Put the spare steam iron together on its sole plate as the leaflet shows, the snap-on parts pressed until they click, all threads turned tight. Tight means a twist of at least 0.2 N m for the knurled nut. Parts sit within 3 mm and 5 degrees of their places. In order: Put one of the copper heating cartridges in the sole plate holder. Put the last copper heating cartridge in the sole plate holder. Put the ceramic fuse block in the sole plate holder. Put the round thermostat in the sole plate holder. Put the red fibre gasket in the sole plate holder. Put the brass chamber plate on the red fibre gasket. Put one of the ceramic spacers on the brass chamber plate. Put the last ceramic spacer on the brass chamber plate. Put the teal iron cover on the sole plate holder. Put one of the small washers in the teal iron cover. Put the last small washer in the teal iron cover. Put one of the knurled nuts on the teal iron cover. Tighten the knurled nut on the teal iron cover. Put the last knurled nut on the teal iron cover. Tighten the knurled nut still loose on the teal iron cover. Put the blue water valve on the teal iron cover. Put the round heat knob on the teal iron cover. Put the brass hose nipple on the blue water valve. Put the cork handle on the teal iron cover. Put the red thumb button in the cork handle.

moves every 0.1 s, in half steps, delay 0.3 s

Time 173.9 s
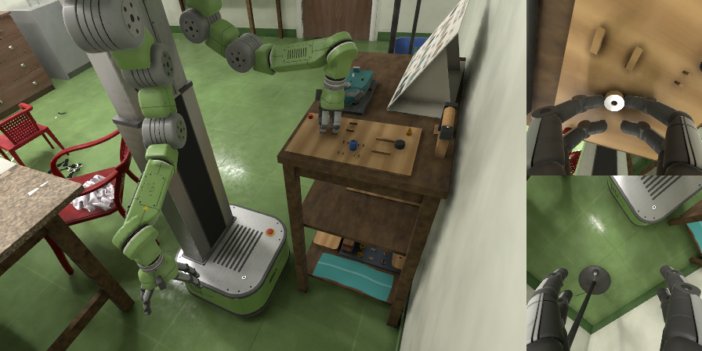C542 R410700358500600500590500543126t518426647i518574647m482574647r482426647e417618433 L531654465486599501494500400022t518519630i518481630m482484629r482516629e473599502

Lm500504500r500496500
Lt500491497i500513495
L499496502
L504480505500498500500
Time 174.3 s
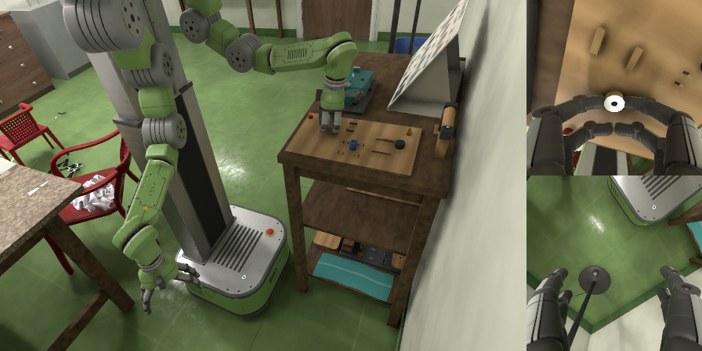C542 R410700358500600500590500543126t518426647i518574647m482574647r482426647e417618433 L531654465486599501494500400020t518517630i518482630m482492625r482508625e473599502

L514464512500490500500
L540452536500470500500
L567446562500448500500
L580448580500438500500
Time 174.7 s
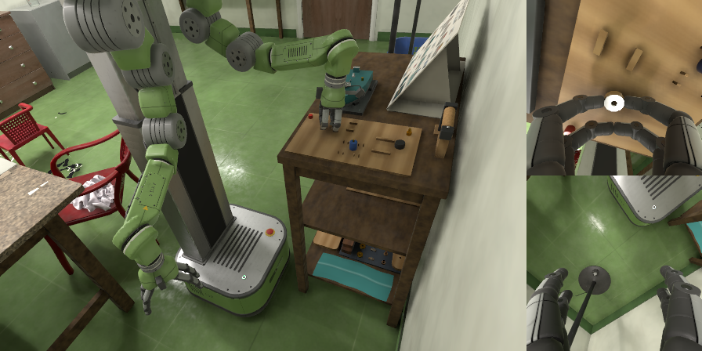C542 R410700358500600500590500543126t518426647i518574647m482574647r482426647e417618433 L532652466486599500495500400020t518517631i518482630m482493626r482507626e473599502

L584452591500434500500
L580456598500432500500
L572458605501432498500
L559462612503432499500
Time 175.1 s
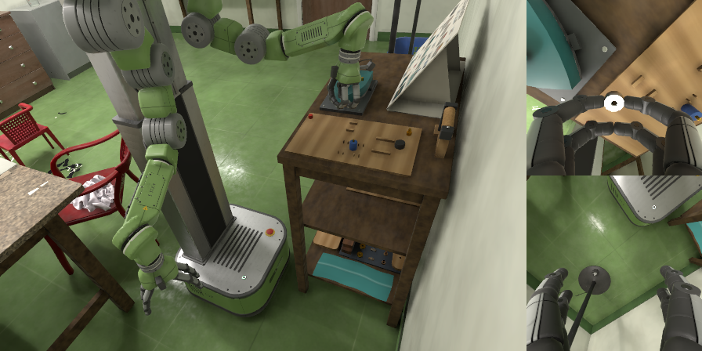C542 R410700358500600500590500543126t518426647i518574647m482574647r482426647e417618433 L546641479487599495533499405020t518517631i518482630m482493626r482507626e480594502

L547468617503430499500
L527484618501428498500e515494537
L508504610501432498500e498502535
L495526574502452501500e489514521
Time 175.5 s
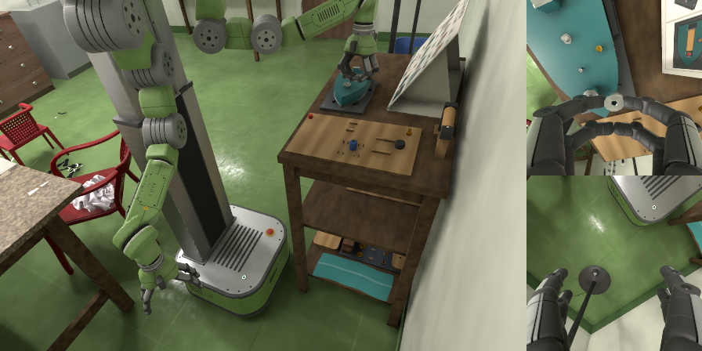C542 R410700358500600500590500543126t518426647i518574647m482574647r482426647e417618433 L561633501491599489575500433020t518517631i518482630m482493626r482507626e491589508

L492536537502474501500
L494526511
hold
hold
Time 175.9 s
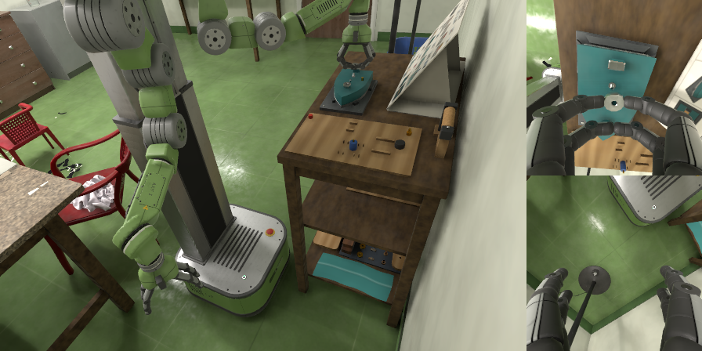C542 R410700358500600500590500543126t518426647i518574647m482574647r482426647e417618433 L563635521495599486595500470020t518517631i518482630m482493626r482507626e492590515

hold
L497500501501500498500
hold
hold
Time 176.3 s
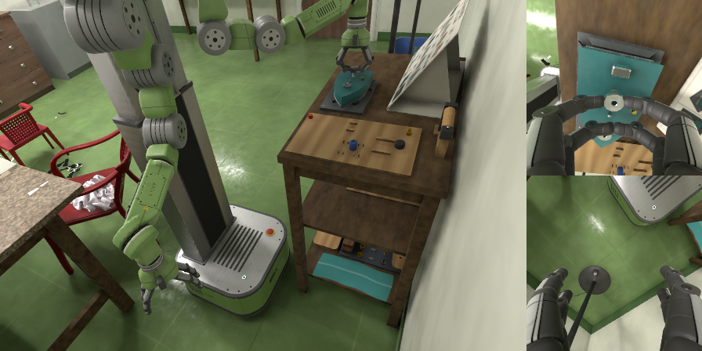C542 R410700358500600500590500543126t518426647i518574647m482574647r482426647e417619433 L563638521496599486596500472020t518517631i518482630m482493626r482507626e492592515

L498500499504500497500
L496502498
L496506498
L498508499
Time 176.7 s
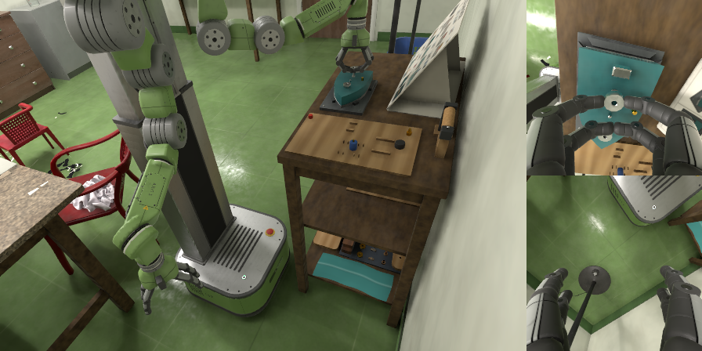C542 R410700358500600500590500543126t518426647i518574647m482574647r482426647e417619433 L563638521497599487596499472020t518517631i518482630m482493626r482507626e491592515

L500508500
L498506499
L497508501
L497506501
